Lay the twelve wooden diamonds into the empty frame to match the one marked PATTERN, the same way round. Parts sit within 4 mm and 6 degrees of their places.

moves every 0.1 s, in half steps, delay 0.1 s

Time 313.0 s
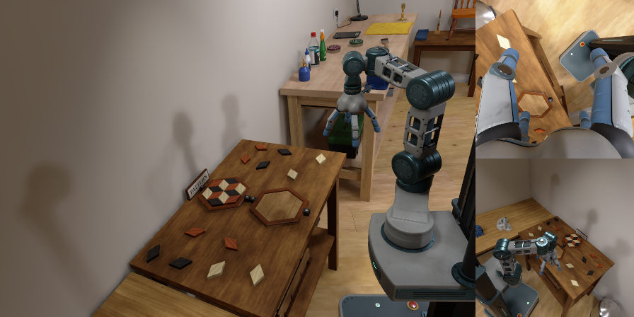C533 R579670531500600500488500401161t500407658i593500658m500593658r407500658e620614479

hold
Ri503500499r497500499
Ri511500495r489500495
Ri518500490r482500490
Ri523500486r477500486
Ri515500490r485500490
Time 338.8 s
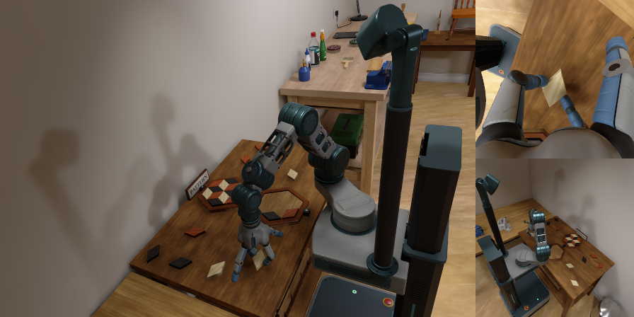C533 R480727444502600498428503569040t500470657i614500646m500529658r383500645e525625483

R536488599495488493500
R534496601495488493500r501500501
R534498599497488492500
R534500597497488492500
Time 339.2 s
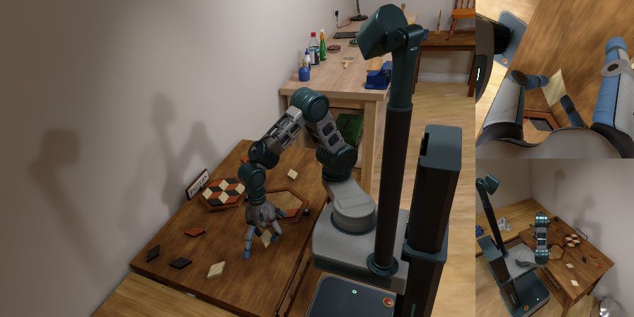C533 R488725465506600494422508562040t500470657i614500646m500529658r385500645e535620495

R534500599497488492500
R536500599497488492500r499500499
R534500599497488492500
R532502595497488494500
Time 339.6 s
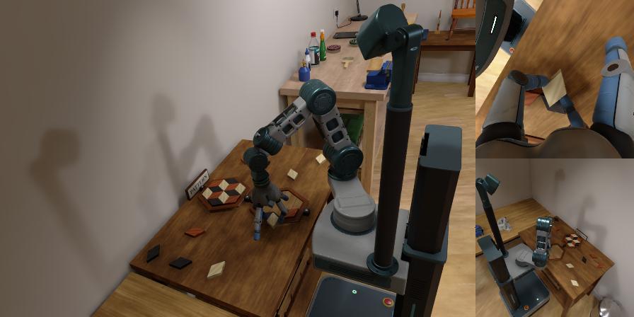C533 R495725486512599492417515554040t500470657i614500646m500529658r386500646e543618504

R530506582499490494500r501500500
R524512566499492494500
R515514544501494496500
R509512527
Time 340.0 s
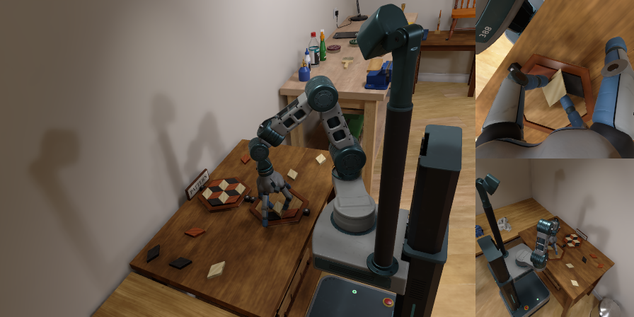C533 R502726502517598491414519548040t500470657i614500646m500529658r386500646e547618509

R504506513
R501502504500500500500
hold
hold
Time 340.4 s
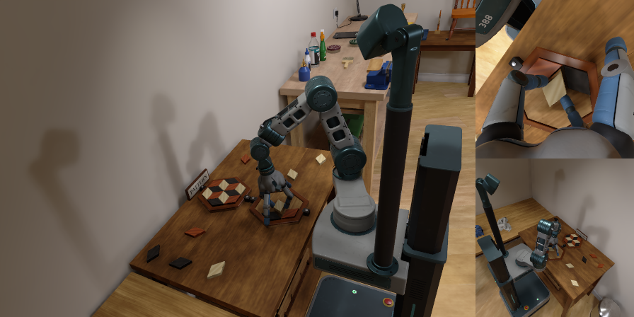C533 R503728505517598491414520547040t500470657i614500646m500529658r387500646e547618509

hold
R496500499
R496504499
R498514500
R500522500
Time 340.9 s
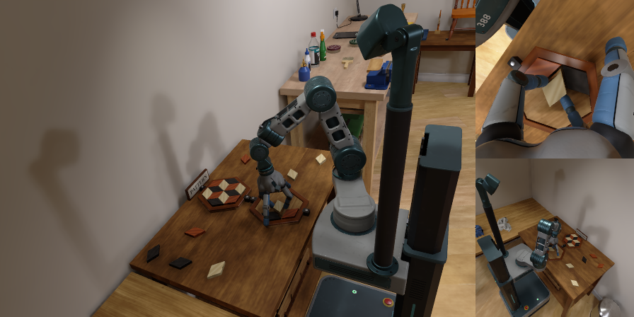C533 R502729505517598491414520547040t500470657i614500646m500529658r387500646e546619509

R499516496498500500500
R499506494
R501502496500500500500
hold
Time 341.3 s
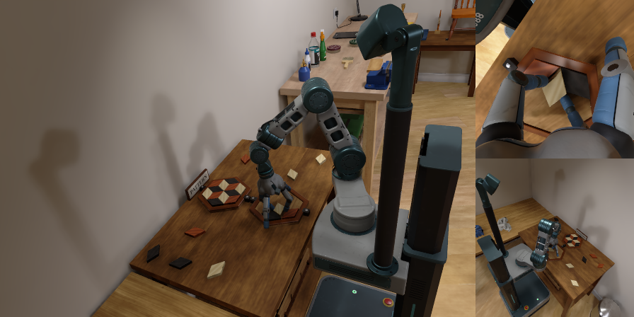C533 R502731504518598490414520547040t500470657i614500646m500529658r387500646e544619510

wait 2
Rt500501500m500498499
R502500500t500501500m500501500
R502500498t500498500m500502500
R504498499t500496500m500504500
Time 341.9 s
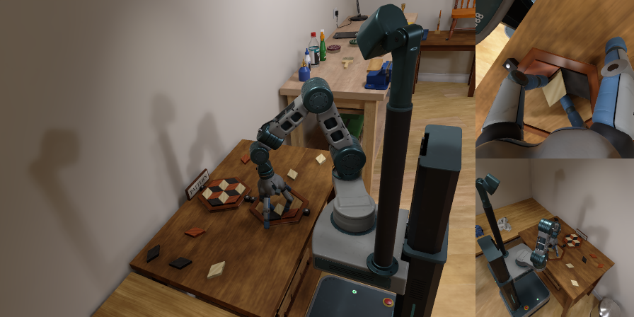C533 R502731504518598491414520547041t500470657i614500646m500530658r387500646e544619509

R502492498t500489500i503500498m500511500r497500498
R500484498t500491500i506500495m500510500r493500495
R490476497500502500500i508500494m500507500r493500495
R476470495500506500500i507500494r493500495
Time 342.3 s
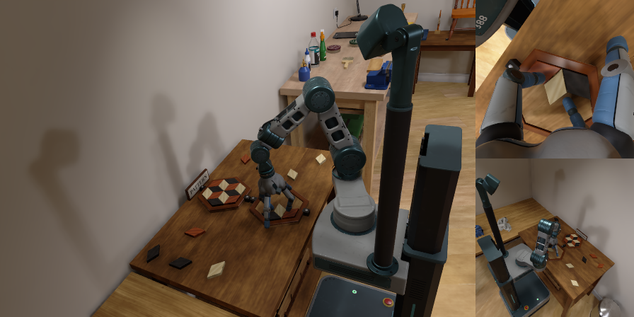C533 R502729503518598491414520547060t500461657i617500644m500539658r383500644e546618509

R452476494502510502500i505500496r495500496
R431486491503512504500e466514496
R415494485503516504500i501500499
R405498484503518506500r499500499
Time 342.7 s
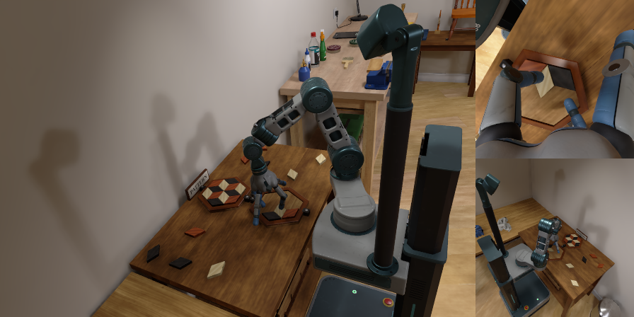C533 R493725502515598491417518552062t500460657i623500639m500541658r377500639e542620509

R397500483503520506500
R397502483505520507500
R399500483505520507500
R399500483505518507500
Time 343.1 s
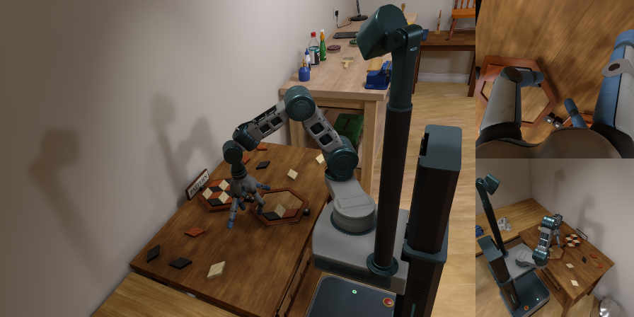C533 R472724499511599492425513564062t500460657i623500639m500541658r376500638e527624508

R397500483505518507500
R397500483505520507500
R399500483505520507500
R399502483507520507500
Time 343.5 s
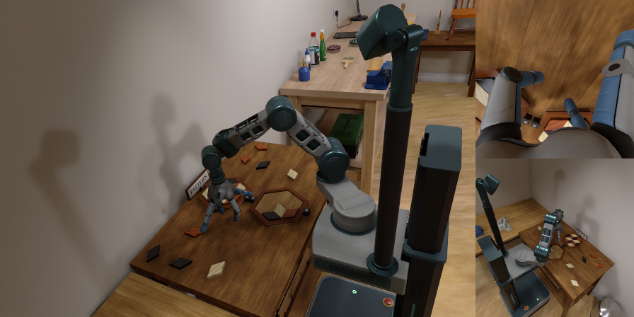C533 R450724496506600494434509575062t500460657i623500639m500541658r376500638e511630505

R399504483507518507500e431540475
R401508484505518507500e432546477
R415512487505516507500
R431516489505514505500
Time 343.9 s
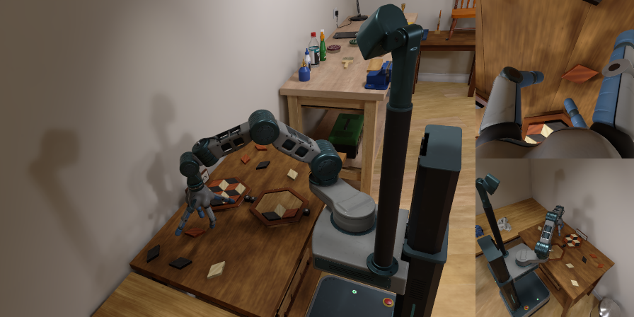C533 R428725492502600498445503584062t500460657i623500639m500541658r376500638e495638500

R453514492503508504500
R472512496502504502500
R488506500502502502500
R496502499
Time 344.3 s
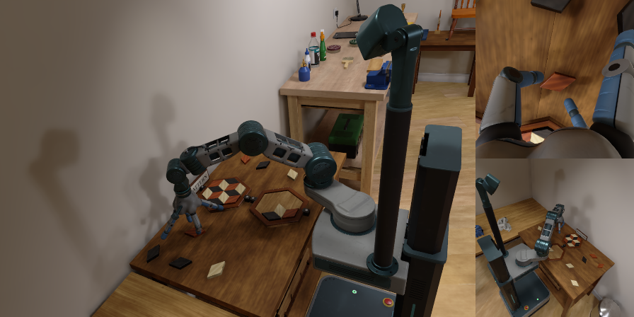C533 R417728491501600500452500588062t500460657i623500639m500541658r376500638e486644496

hold
hold
hold
hold
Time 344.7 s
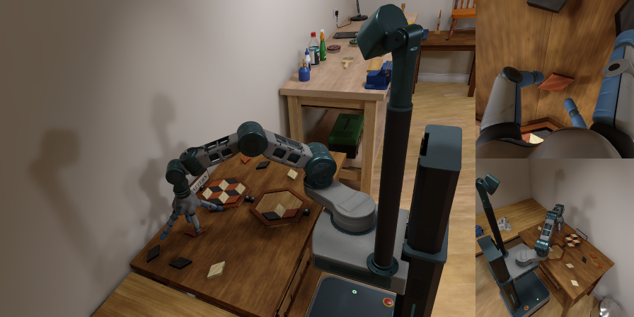C533 R417728491500600501452499588062t500460657i623500639m500541658r376500638e486644496

R498514502500502500500t500504500m500494499
R498528502
R498532502t500504500m500494500
R500526500t500504500m500496500
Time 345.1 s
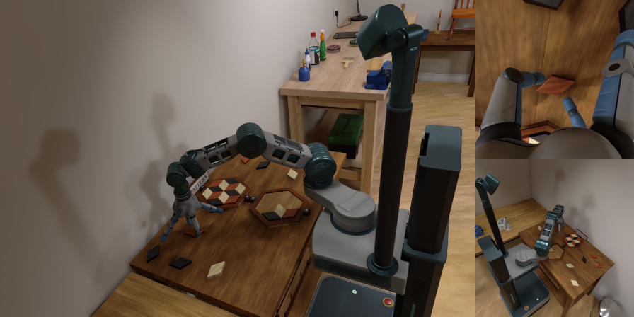C533 R416732491500600501453499588054t500463657i623500639m500536657r376500638e485645496

R500516500t500504500m500496500
R500508500t500504500m500495500
Rt500504500
R500502500t500504500m500496500
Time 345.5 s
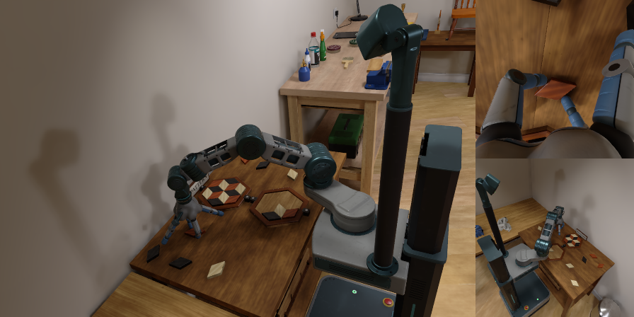C533 R416735491500600501453499588045t500468657i623500639m500531657r376500638e484647496

Rt500504500m500495500
R500500500t500502500
Rt500502499m500496498r501500501
R500494500i498500502r503500503
R502488500i496500503m500497498r504500504
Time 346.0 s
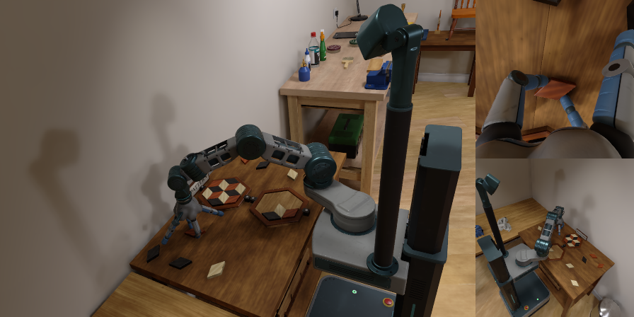C533 R416735491500600501453499588040t500470657i623500639m500529658r376500639e484647496

R512478503498498500500i496500504
R525468507498496498500i496500503r503500503
R547464514496490498500i495500504
R568466517496484498500
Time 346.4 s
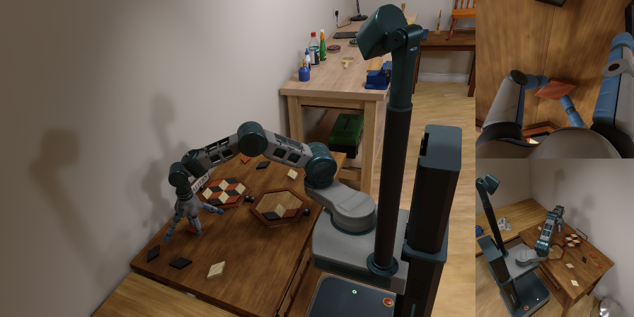C533 R419731492500600500451500587040t500470657i619500642m500529657r380500642e487644497

R590472523495480495500i495500503
R599478527493478493500
R603488527493478493500
R605494527493478493500
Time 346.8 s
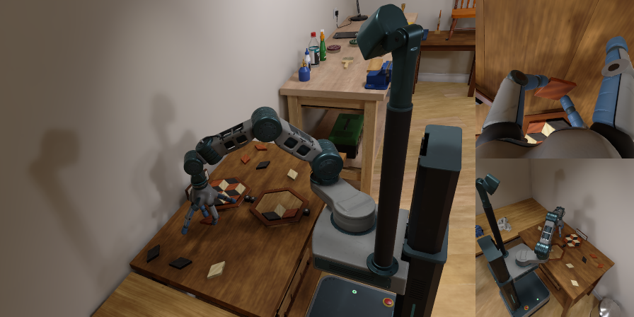C533 R436725496503600497440504580040t500470657i614500646m500529657r381500643e502634503

R605498527493478493500e577476528
R603500527493476493500
R605500527495476491500
R603500527495476491500
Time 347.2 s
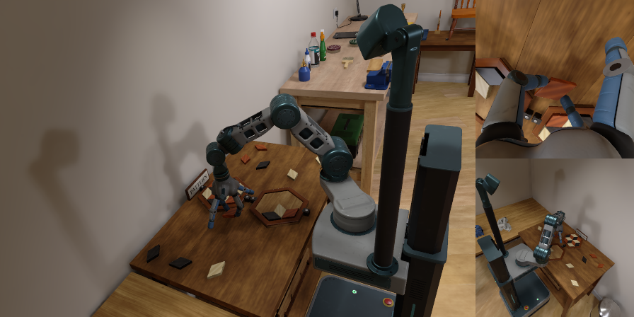C533 R462724502508599492426511567040t500470657i613500646m500529657r381500643e523626509

R603500527495478491500
R601502527495478491500
R588508523497482492500
R570514517497486494500
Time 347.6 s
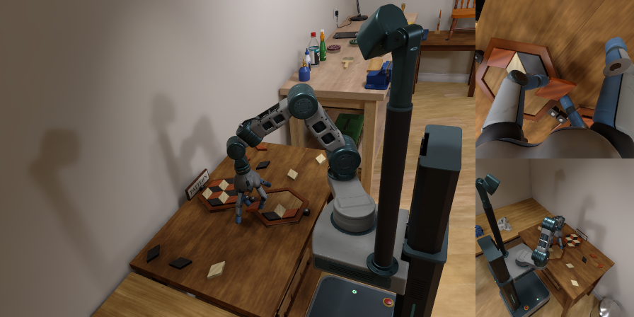C533 R481725507513599491418516555040t500470657i613500646m500529657r381500643e534623511

R547514512499490496500
R529512508499492496500
hold
R504502502
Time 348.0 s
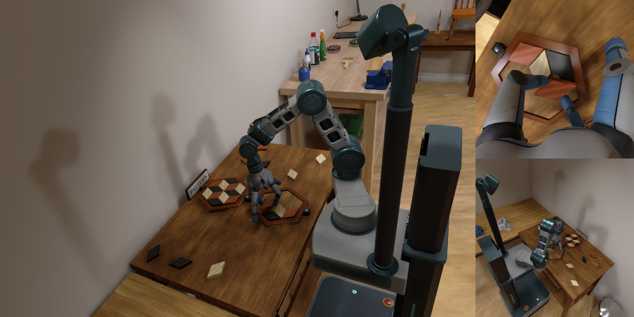C533 R492727509517598491414519547040t500470657i613500646m500529657r381500643e540621511

hold
R500500500
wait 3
R498500500
R498502500500502500500
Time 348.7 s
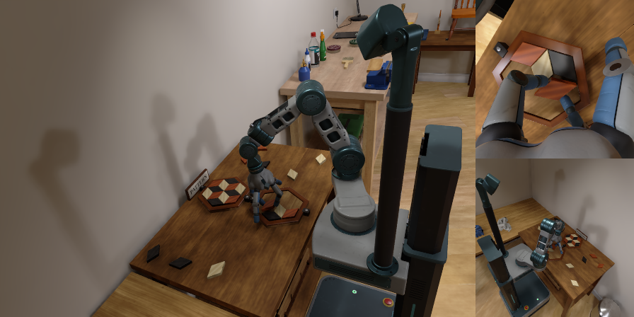C533 R493728510518598491414520547040t500470657i613500646m500529657r381500643e539621511

R498512500
R500522500
R498518498
R499508496
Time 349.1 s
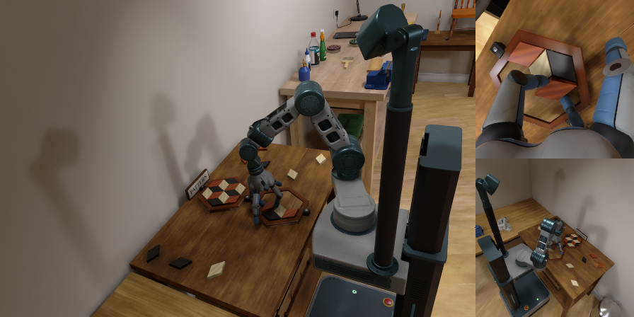C533 R493730510518598491414520547040t500470657i613500646m500529657r381500643e538622512

hold
R500500498
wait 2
Rt500501500m500499500
R502500498t500499500m500500501
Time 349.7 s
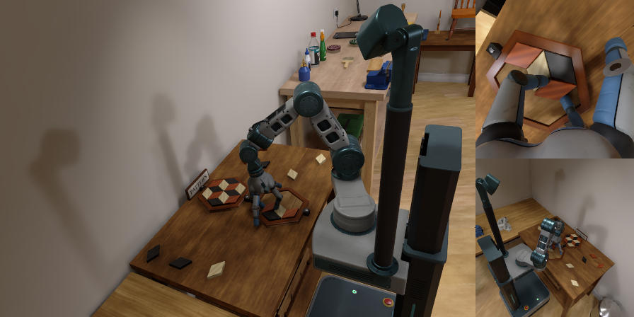C533 R493731509518598491414520547040t500470657i613500646m500529657r381500643e537622511

Rt500498500m500502500
R502498498t500496500m500504500
R502492498t500491500i503500498m500510499r498500499
R502484498i506500496m500509500r497500497
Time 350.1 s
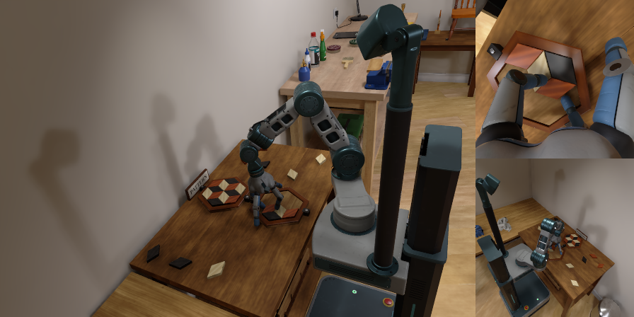C533 R493731508518598491414520547049t500466657i613500646m500533657r381500643e538622511

R493476493500502502500t500494500i507500495m500507500r496500496
R479470487502504502500i506500495r496500496
R459476473502506502500i506500495
R441486460502510502500
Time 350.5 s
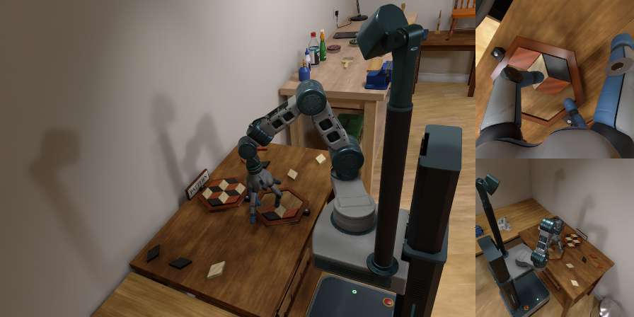C533 R490726507516598491415518549061t500460657i620500641m500540657r377500639e539621511

R424494450501512504500r499500499
R414498445503514504500e440524482
R411500442503516504500i501500499
R411502440503516506500
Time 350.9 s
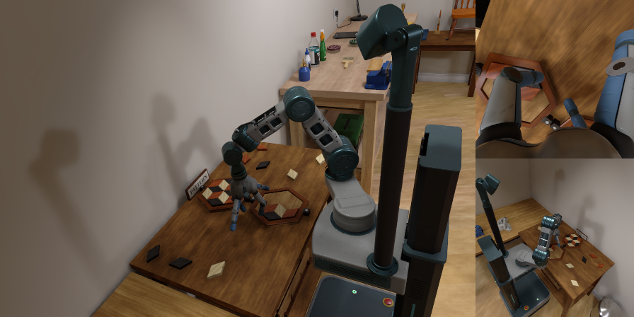C533 R471724494513599492421515559062t500460657i623500638m500540657r376500638e525625506

R409502440503514506500
R411500440503514506500
R411500442503516506500
R411500442503516506500
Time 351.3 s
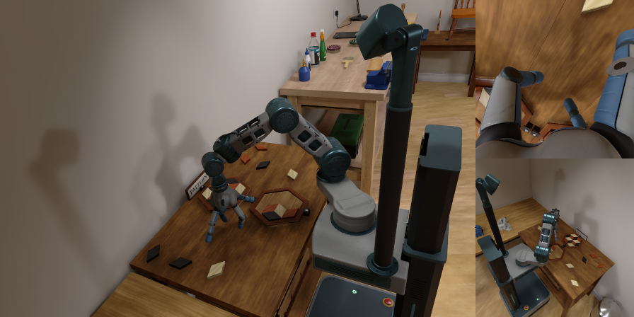C533 R451725482508599493428511568062t500460657i624500638m500540657r376500638e510630500

R411500440505514507500
R411500440505514507500
R411500440505516507500
R411502442505516507500e436542452
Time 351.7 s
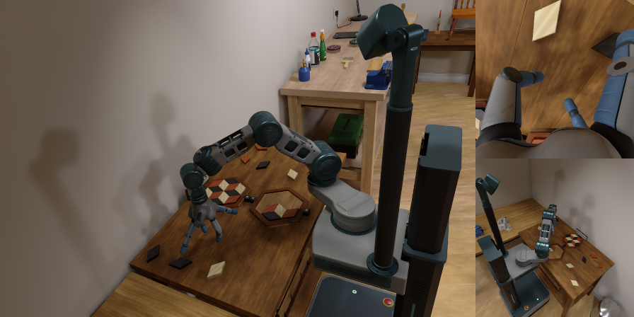C533 R434724471505600496434507575062t500460657i624500638m500540657r376500638e498635493

R411504442505514507500
R412508443503514506500
R424512450503512504500
R439516460503510504500
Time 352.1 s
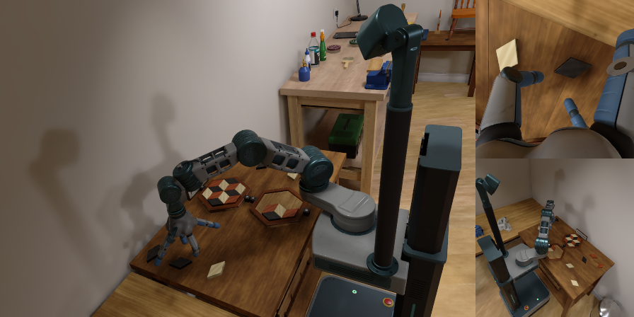C533 R415726459502600499443502582062t500460657i624500638m500540657r376500638e483644482

R459514475503508504500
R476512485
R489506495
hold
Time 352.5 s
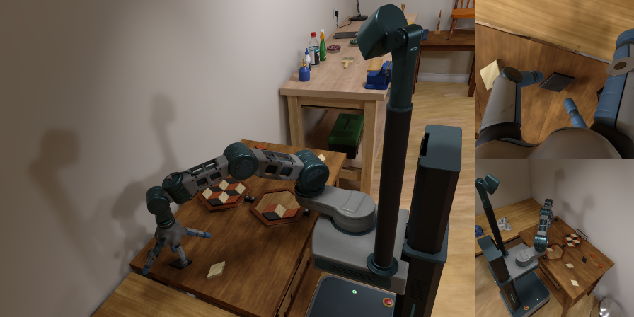C533 R407729454501600500447500585062t500460657i624500638m500540657r376500638e475651474

hold
hold
hold
R498514502500502500500t500505500m500495500
R496528503
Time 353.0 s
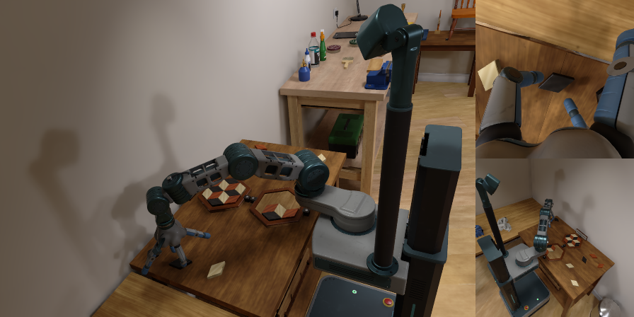C533 R407729454500600500447500585062t500460657i624500638m500540657r376500638e475650474

R496530501
R498524502t500505500m500495500
R500516500m500495500
R500510500t500505500m500495500
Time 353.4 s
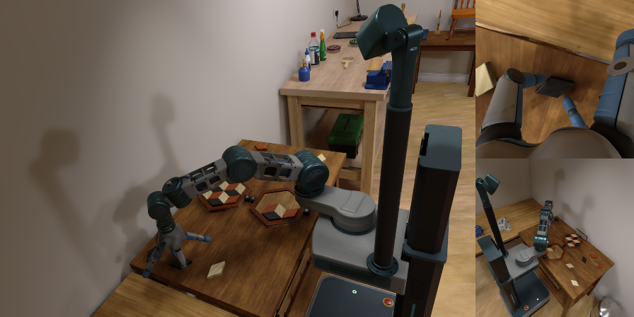C533 R406735454500600501448500585049t500466657i624500638m500534657r376500638e473653474

Rt500505500m500495500
Rt500505500m500495500
Rt500505500m500495500
Rt500502499i499500501m500496499r501500500
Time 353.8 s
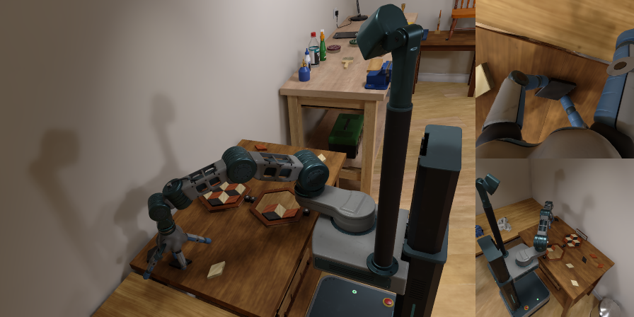C533 R406735454500600500447500585040t500471658i624500638m500530658r376500638e473653474

Ri497500503m500496498r503500502
R500496500i496500504r505500504
R502488502i495500505
R509476505500502500500i493500505r503500503
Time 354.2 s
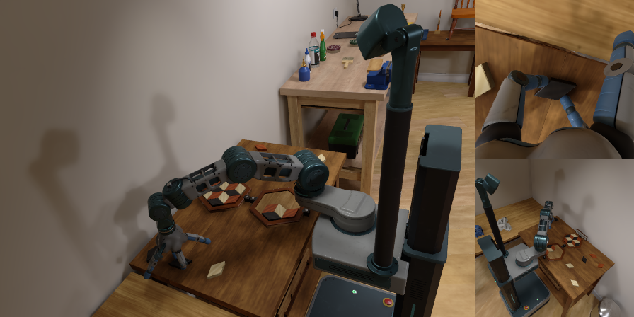C533 R406735454500600500447500585040t500471657i621500641m500529657r380500641e473653474

R523468513498504500500i497500503m500497499r504500503
R545464526498506500500i498500502r505500504
R568466539496510498500i497500502r505500504e557456547
R587470547497512496500i499500501e572452555
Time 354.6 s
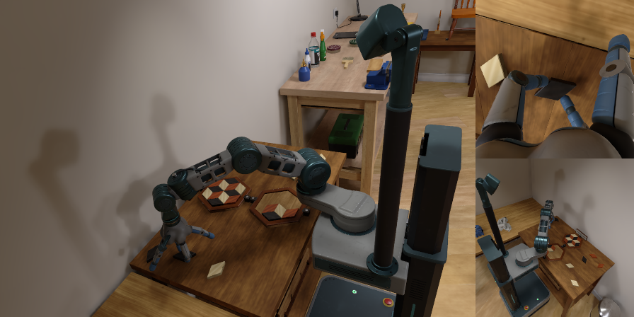C533 R413728458500600500450500587040t500471657i617500644m500529657r384500645e479647478

R596478552495514495500
R600488553495514495500i499500501
R602496555495514495500i501500499
R602498555495514495500
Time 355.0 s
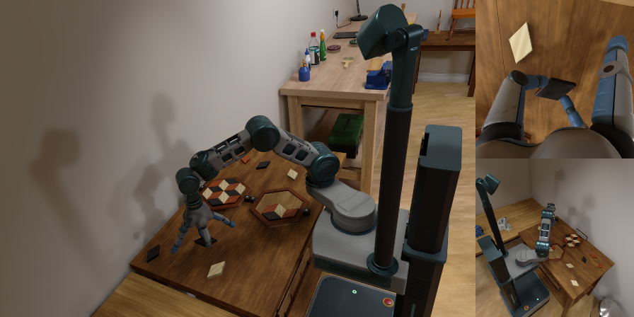C533 R434725469502600496459504591040t500471657i616500646m500529657r387500647e495636489

R602498557494514497500
R600500555494514497500i499500500
R600500555495514495500i497500502
R600500555495514495500
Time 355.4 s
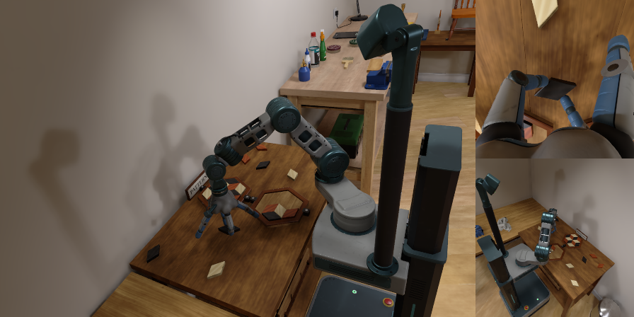C533 R458725482502600492471509595040t500471657i615500645m500529657r387500647e519626501

R602498555494514497500
R602498557494516497500
R600500555495514495500
R600500555495514495500
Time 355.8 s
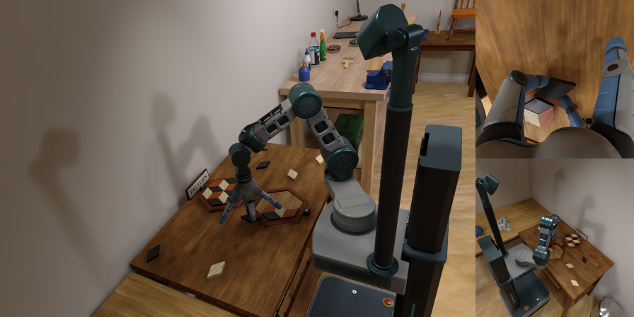C533 R477724492502599488480512597040t500471657i614500646m500529657r387500647e533621506

R600500555494514497500
R600500555494514497500
R596502554494514497500
R585508547496512498500
